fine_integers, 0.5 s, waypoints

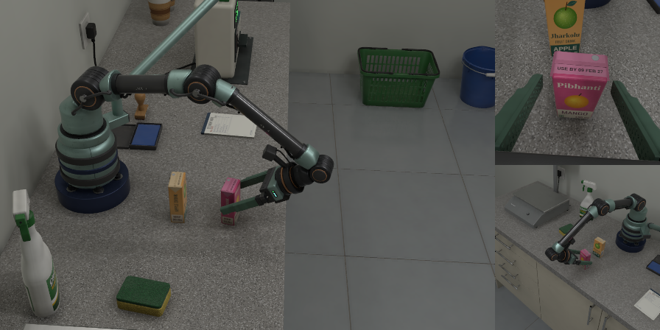R 300 191 65, -71 -45 -54, -53 85 -1, 80. Camera 1153 -535 1007, -59 53 -60, 66 75 1
30035,19052,6542,5956,-20771,3328,8000

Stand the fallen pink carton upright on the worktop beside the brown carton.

33141,21031,13994,6424,-22269,2924,8000
